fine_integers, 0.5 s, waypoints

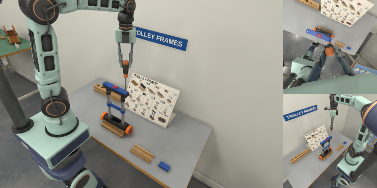R 408 -84 549, 0 0 -100, 60 -80 0, 31. Base. Camera -261 -598 974, 69 41 -60, 55 -83 6
40757,-8356,54947,29790,9839,-1,3069,0,0,0

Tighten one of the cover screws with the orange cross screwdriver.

40846,-8102,54938,30536,-7389,54,2129,-1,16,0
